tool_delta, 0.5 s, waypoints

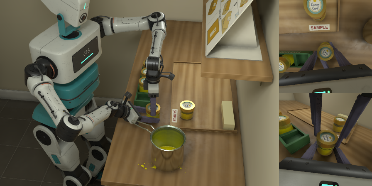R 54 1269 1445, 77 51 39, 44 1 -90, 67. L 52 1216 1445, 0 100 0, 1 0 -100, 71. Base. Camera 1290, -1 61 79, 100 1 0

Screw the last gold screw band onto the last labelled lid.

R500499500500500500487 L500502500499500621490 B500500500
